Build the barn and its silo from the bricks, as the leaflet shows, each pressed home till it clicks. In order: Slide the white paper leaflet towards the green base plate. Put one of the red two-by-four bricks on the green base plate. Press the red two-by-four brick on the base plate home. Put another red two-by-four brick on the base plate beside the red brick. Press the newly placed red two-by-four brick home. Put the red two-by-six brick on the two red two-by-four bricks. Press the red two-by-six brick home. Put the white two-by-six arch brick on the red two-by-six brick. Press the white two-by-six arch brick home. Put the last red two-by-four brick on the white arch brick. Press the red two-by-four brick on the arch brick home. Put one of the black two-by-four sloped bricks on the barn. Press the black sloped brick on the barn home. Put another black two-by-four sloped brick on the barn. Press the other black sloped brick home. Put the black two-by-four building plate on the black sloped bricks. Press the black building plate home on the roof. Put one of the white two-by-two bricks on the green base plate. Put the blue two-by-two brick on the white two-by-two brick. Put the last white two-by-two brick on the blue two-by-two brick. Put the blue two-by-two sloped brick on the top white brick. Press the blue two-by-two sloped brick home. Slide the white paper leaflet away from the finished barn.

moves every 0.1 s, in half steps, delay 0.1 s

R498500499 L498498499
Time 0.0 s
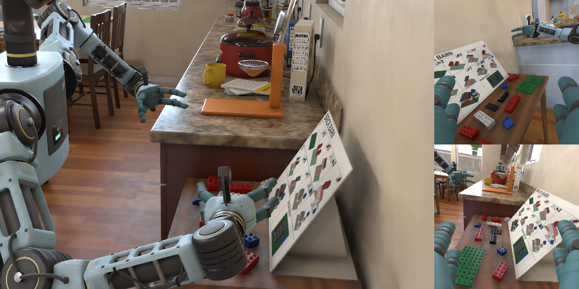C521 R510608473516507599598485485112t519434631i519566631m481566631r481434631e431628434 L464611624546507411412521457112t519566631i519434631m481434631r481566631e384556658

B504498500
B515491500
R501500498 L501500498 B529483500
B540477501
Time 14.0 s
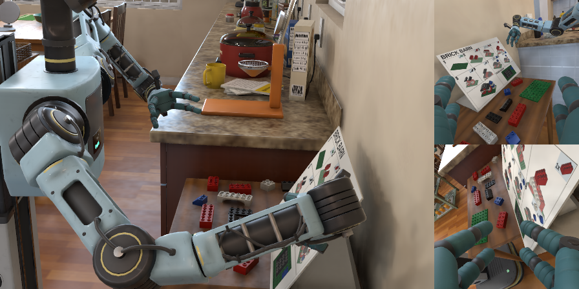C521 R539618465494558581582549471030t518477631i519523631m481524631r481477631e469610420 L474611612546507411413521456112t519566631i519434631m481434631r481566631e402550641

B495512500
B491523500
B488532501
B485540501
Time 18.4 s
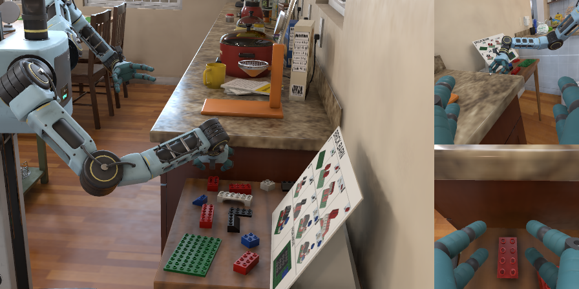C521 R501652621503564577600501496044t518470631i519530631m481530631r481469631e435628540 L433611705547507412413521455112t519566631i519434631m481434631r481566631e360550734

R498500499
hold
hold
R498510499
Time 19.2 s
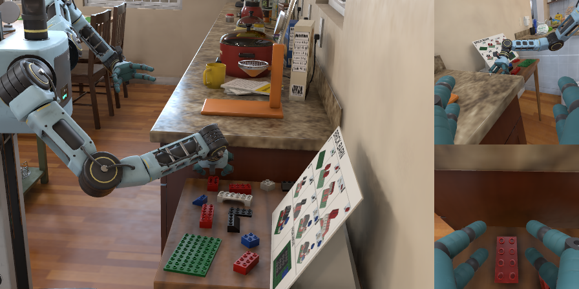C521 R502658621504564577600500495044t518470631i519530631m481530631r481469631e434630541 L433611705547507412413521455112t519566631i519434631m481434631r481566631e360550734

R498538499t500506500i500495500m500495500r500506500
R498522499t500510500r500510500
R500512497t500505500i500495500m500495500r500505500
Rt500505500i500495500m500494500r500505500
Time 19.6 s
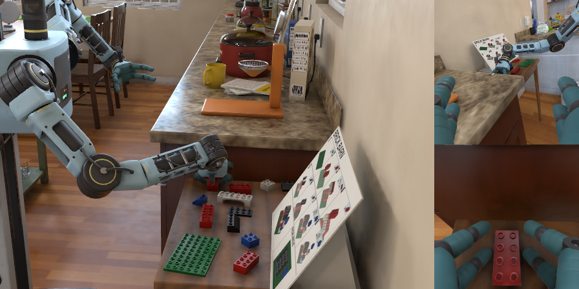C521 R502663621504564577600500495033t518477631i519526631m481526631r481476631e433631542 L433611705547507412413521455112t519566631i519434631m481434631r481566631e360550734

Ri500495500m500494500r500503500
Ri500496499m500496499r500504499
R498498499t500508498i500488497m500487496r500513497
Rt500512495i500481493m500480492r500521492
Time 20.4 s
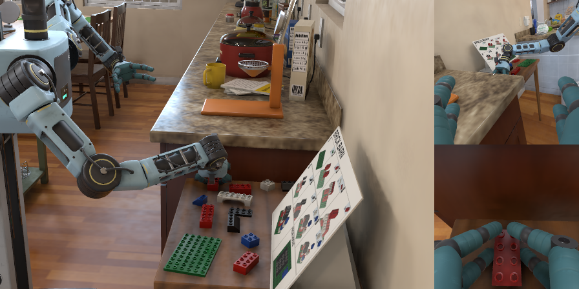C521 R502662621504564576600500495016t518483630i519515629m481522631r481477632e433630541 L433611705547507412413521455112t519566631i519434631m481434631r481566631e360550734

R498458499m500497500r500503500
R497466497r500503499
Rm500496500r500504499
hold
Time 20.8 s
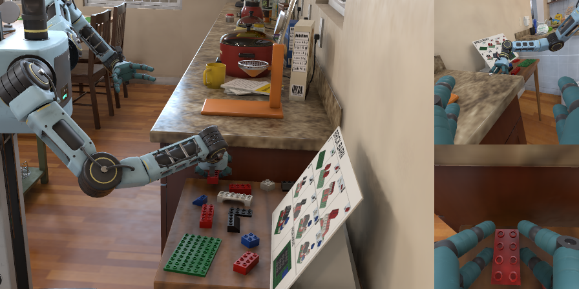C521 R501657621504564576600500495025t518480631i519520631m481522632r481477632e434629540 L433611705547507412413521455112t519566631i519434631m481434631r481566631e360550734

Rr500504499
Rr500505498
Rm500495499
Rm500495498
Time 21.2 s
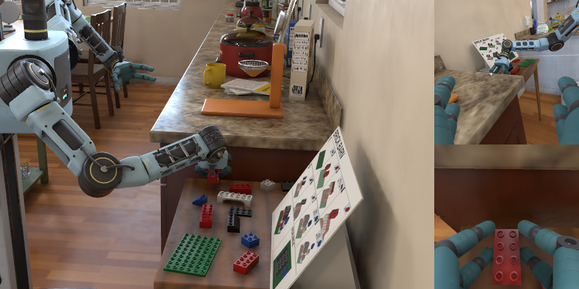C521 R501657621504564576600500495025t518480631i519521631m481522632r481478631e434629540 L433611705547507412413521455112t519566631i519434631m481434631r481566631e360550734

Rr500505498
R500498500m500494498
Rr500506499
Rm500494498r500506499
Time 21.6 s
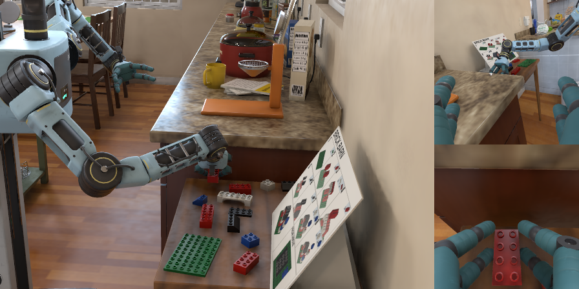C521 R502656621504564576600500495025t518480631i519521631m481522632r481478631e434629541 L433611705547507412413521455112t519566631i519434631m481434631r481566631e360550734

hold
Rm500493498r500507499
hold
hold
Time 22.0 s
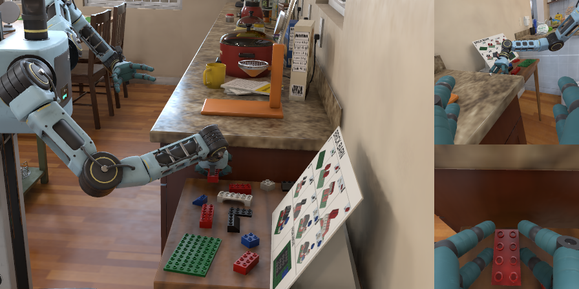C521 R502656622504564576600500495025t518480631i519521631m481522631r481478632e434629541 L433611705547507412413521455112t519566631i519434631m481434631r481566631e360550734

R497498487500506500500m500493498
R496496473500514500500r500508498
R492492450500524500500m500492498e468506448
R490490430500534500500
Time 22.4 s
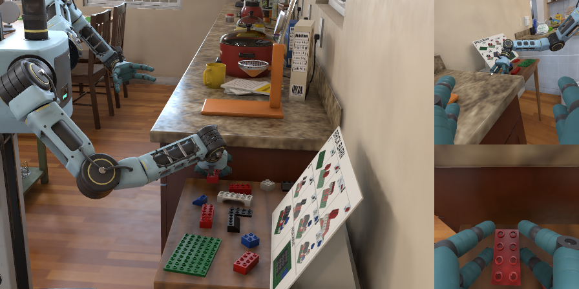C521 R502656618509565576599500489025t518480631i519521631m481522631r481478632e431630537 L433611705547507412413521455112t519566631i519434631m481434631r481566631e360550734

R488488416500540500500r500509497
R486488409500544500500
R486488406503546500500m500491498
R486490406503546500500
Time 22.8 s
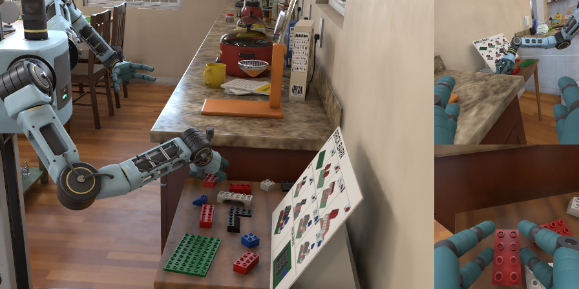C521 R500654604527565571594500465025t518480631i519521631m481522631r481479631e421631524 L433611705547507412413521455112t519566631i519434631m481434631r481566631e360550734

R487492405502546501500r500509497
R487492405500546500500
R487494405500546500500m500490497
R487494405500546500500
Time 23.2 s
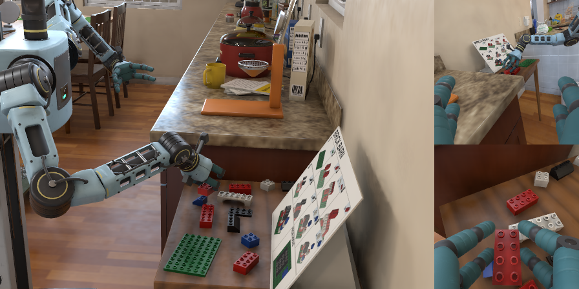C521 R498653588545564562581500441025t518480631i519521631m481522632r481479631e409629514 L433611705547507412413521455112t519566631i519434631m481434631r481566631e360550734

R487496405500548500500
R487498405500548500500m500489497
R487498405500548500500r500510497
R487500405500546500500
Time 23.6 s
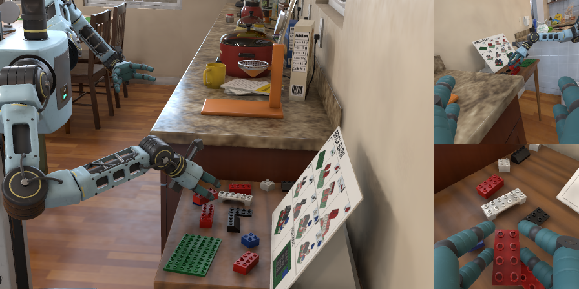C521 R497652572560564548562501422025t518480631i519521631m481522631r481479631e398625507 L433611705547507412413521455112t519566631i519434631m481434631r481566631e361550734

R487500405498548499500
R487502405498548499500
R487504405497548500500m500488496
R487506402499548502500
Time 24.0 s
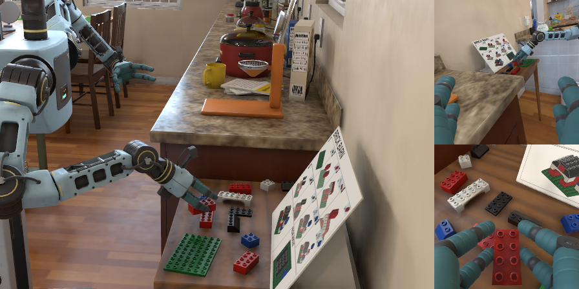C521 R495652556571564530539500408025t518480631i519521631m481522631r481479631e388625505 L433611705547507412413521455112t519566631i519434631m481434631r481566631e361550734

R487506402499548502500r500511497e451514512
R487508402499550502500e455518517
R487508402500550500500e460522524
R486510403499550502500e464524528
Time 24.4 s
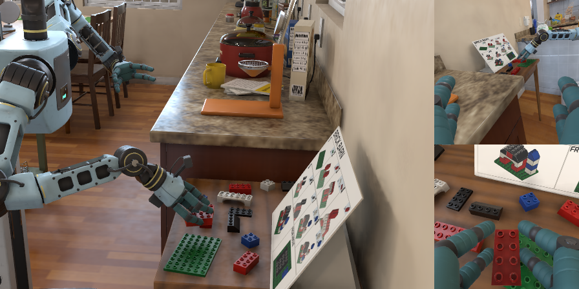C521 R493653540576564511514501401025t518480631i519521631m481521631r481478631e381627507 L433611705547507412413521455112t519566631i519434631m481434631r481566631e360550734

R486512403499550502500m500488496r500512497e470526530
R487514405497548500500e476526529
R487520415497544500500e482526529
R490524430498536499500e489522527
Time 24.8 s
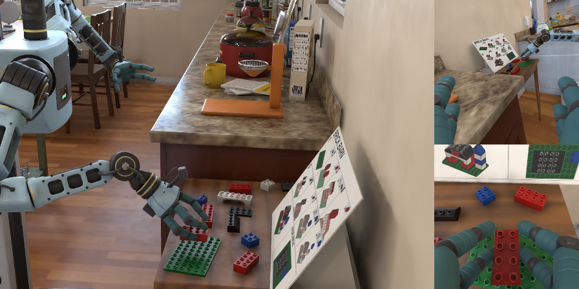C521 R491655524576564490487500401025t518480631i519521631m481521631r481478631e376630511 L433611705547507412413521455112t519566631i519434631m481434631r481566631e361550734

R492526452500526500500
R496524473m500487496r500513496
R497516487
hold
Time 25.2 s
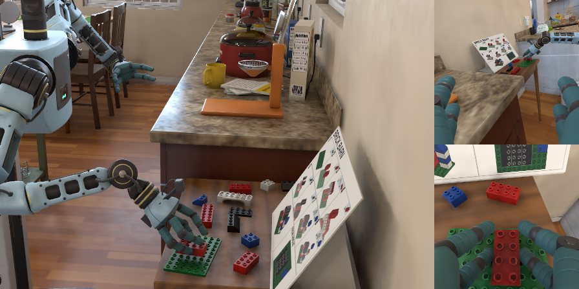C521 R491659518574564482476500403025t518480631i519521631m481521631r481478631e375633514 L433611705547507412413521455112t519566631i519434631m481434631r481566631e360550734

Rr500514496
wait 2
R499502502r500514496
R499502504
R501502506500498500500r500515496
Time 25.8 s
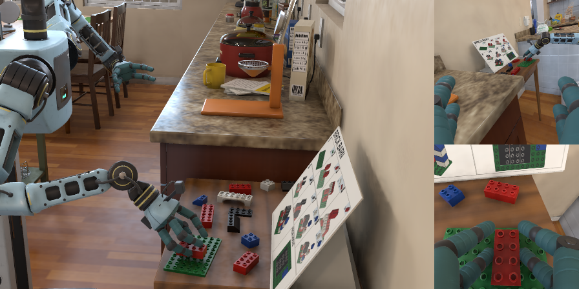C521 R491659518574564482476500403025t518480631i519521631m481521631r481478631e375633515 L433611705547507412413521455112t519566631i519434631m481434631r481566631e361550734

R501502508
R501502506r500515495
hold
R500504500m500486496
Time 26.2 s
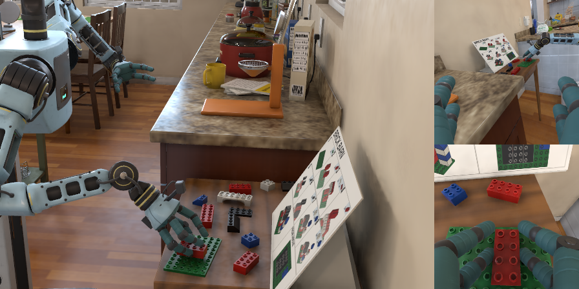C521 R491660519574564482477500403025t518480631i519521631m481521631r481479632e375633515 L433611705547507412413521455112t519566631i519434631m481434631r481566631e360550734

R500506500
R498508499r500515495
R498508499
R498508499m500485496
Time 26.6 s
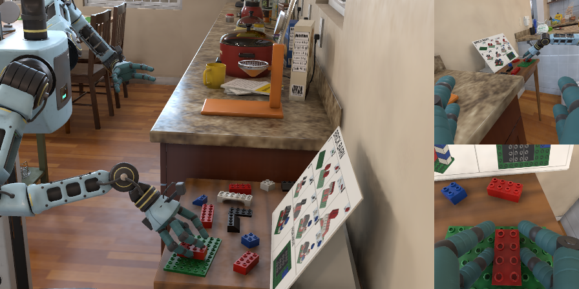C521 R491661519574564482477500403025t518480631i519521631m481522631r481479631e375633515 L433611705547507412413521455112t519566631i519434631m481434631r481566631e360550734

R500508500t500494500i500506500m500491497r500509496
Rt500490500i500510500m500496498r500503497
Rm500498498r500501497
Rm500499498r500500498
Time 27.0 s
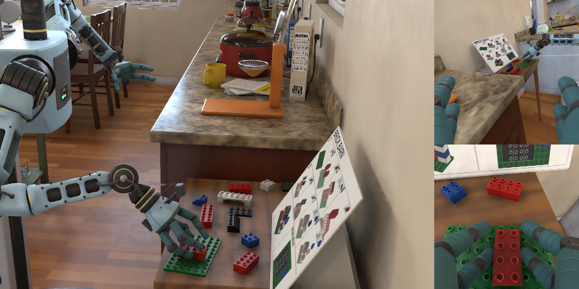C521 R491662519575564482477500403041t518471631i519528631m481523631r481478630e375634516 L433611705547507412413521455112t519566631i519434631m481434631r481566631e361550734

Rm500500499r500499499
Rm500502499r500497500
Rm500503500r500496500
Rm500504500r500495501
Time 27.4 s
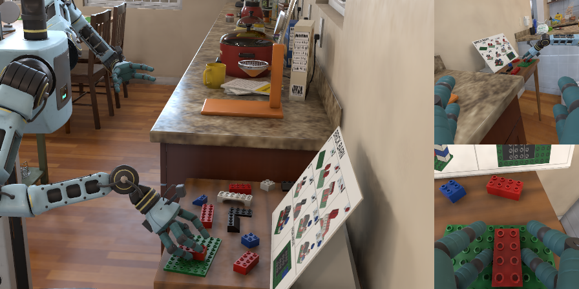C521 R491662519574564482477500403045t518470631i519530631m481524630r481476629e375634516 L433611705547507412413521455112t519566631i519434631m481434631r481566631e360550734

Rm500505501r500494502
Rm500505501
hold
hold
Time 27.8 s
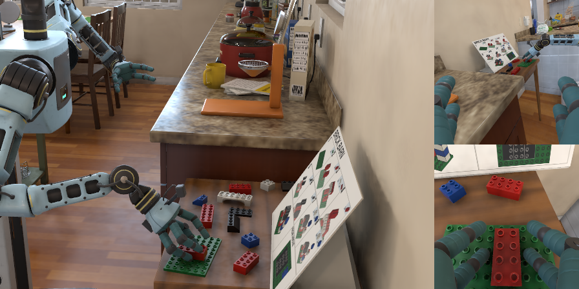C521 R491662519574564482477500403045t518470631i519531631m481530631r481470631e375634516 L433611705547507412413521455112t519566631i519434631m481434631r481566631e360550734

R498488499
R498476499
R498464490500502500500
R494462479500504500500
R489476466
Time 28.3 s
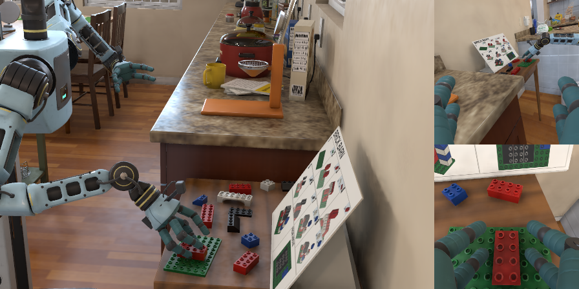C521 R491658518574564482477500403045t518470631i519531631m481530631r481470631e376633514 L433611705547507412413521455112t519566631i519434631m481434631r481566631e360550734

R485492455e483482483
R487510461e483486489
R493522477e487494497
R498530490e493502505
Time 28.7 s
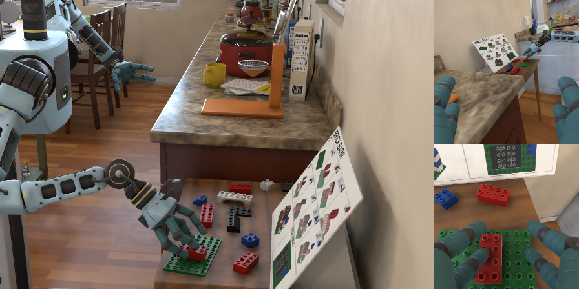C521 R489657512574565481476500403045t518470631i519531631m481530631r481470631e373631513 L433611705547507412413521455112t519566631i519434631m481434631r481566631e360550734

R500532497
R500536497499500502500
R502536494
hold
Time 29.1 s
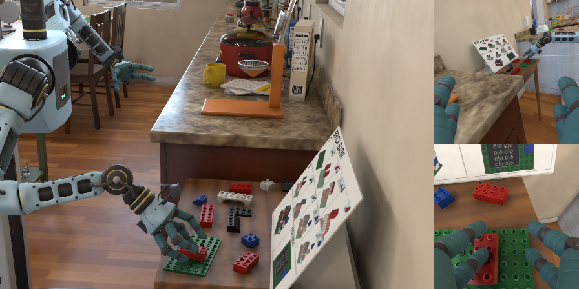C521 R489659512575563482476501403045t518470631i519531631m481530631r481471630e373631513 L432611706547507412413521455112t519566631i519434631m481434631r481566631e361550734

R502528494r500498502
R499508494
R498488496r500497503
R499472502
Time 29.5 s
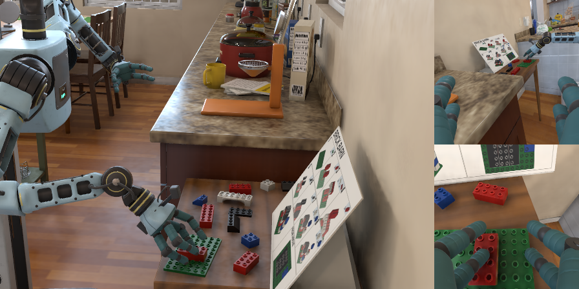C521 R489659512575564483476502403045t518470631i519531631m481530631r481470630e373631513 L432611705547507412413521455112t519566631i519434631m481434631r481566631e360550734

R501462511
R506462528e518498494
R507474539r500501499e521504499
R506486533e517504501
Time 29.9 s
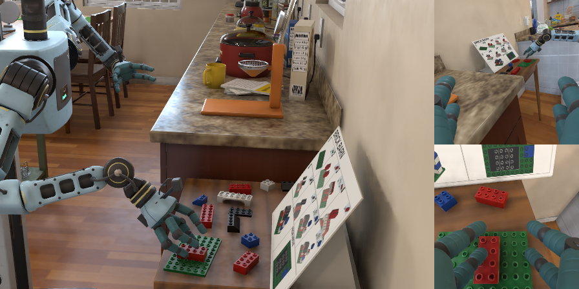C521 R490654514574564481476500403045t518470631i519531631m481530631r481468632e375631512 L433611705547507412413521455112t519566631i519434631m481434631r481566631e360550734

hold
hold
hold
hold
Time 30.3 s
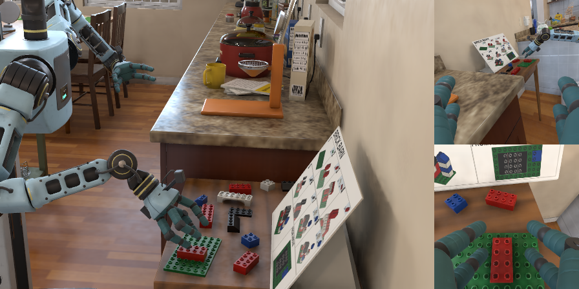C521 R490653518574564481476500403045t518470631i519531631m481530631r481469631e376631513 L433611705547507412413521455112t519566631i519434631m481434631r481566631e360550734

hold
hold
R500502500
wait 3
R510498498500504500500
R525494495500508500500t500494500i500506500m500506500r500494500
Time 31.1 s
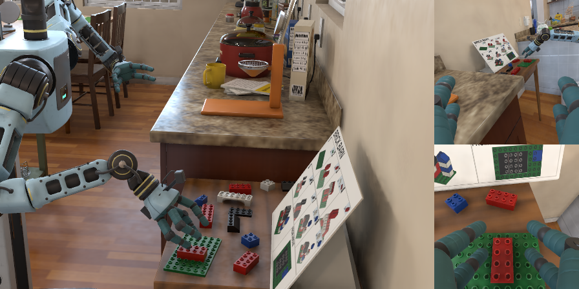C521 R490653518574564481476500403045t518470631i519531631m481530631r481469631e377632513 L433611705547507412413521455112t519566631i519434631m481434631r481566631e360550734

R550488489500514500500t500484500i500516500m500516500r500484500
R574486485500520500500
R593486480500526500500e611514518
R603492478500530500500e622512527
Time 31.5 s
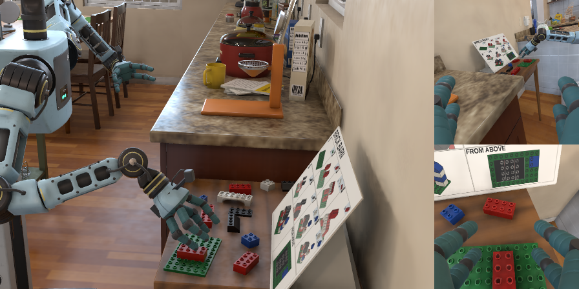C521 R499652516572565475467500405072t518456631i519543632m481543631r481456631e390634514 L433611705547507412413521455112t519566631i519434631m481434631r481566631e360550734

R604498479500530497500e619508535
R598504481500528497500
R577506485500522497500m500501500
R554506490498516499500
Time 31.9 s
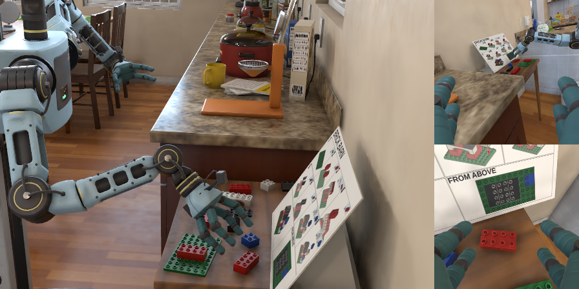C521 R516652512567565463452500412076t518454631i519546631m481546631r481454631e408635520 L433611705547507412413521455112t519566631i519434631m481434631r481566631e360550734

R528504494
R513502497
hold
R500500497501500498500
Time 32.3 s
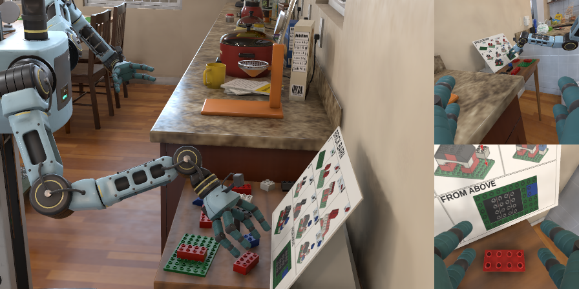C521 R522653511565564459447499415076t518454631i519546631m481546631r481454631e412635523 L433611705547507412413521455112t519566631i519434631m481434631r481566631e360550734

R498498499
hold
R499506502
R497518503
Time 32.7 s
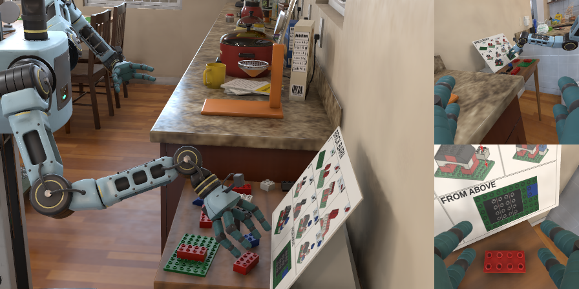C521 R522653511565564460447500415076t518454631i519546631m481546631r481454631e412635523 L433611705547507412413521455112t519566631i519434631m481434631r481566631e360550734

R497536503
R497550503
R497552503
R497544503
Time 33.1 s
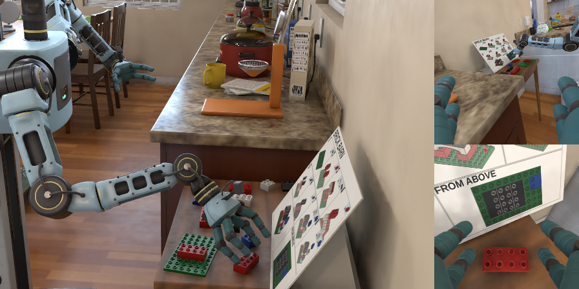C521 R522660511565564460447500415076t518454631i519546631m481546631r481454631e411637525 L433611705547507412413521455112t519566631i519434631m481434631r481566631e360550734

R499528502t500505500i500490500m500494500r500510500
R497516500e498498499
Rt500505500i500496500r500505500
Rt500505500i500496500m500495500r500504500
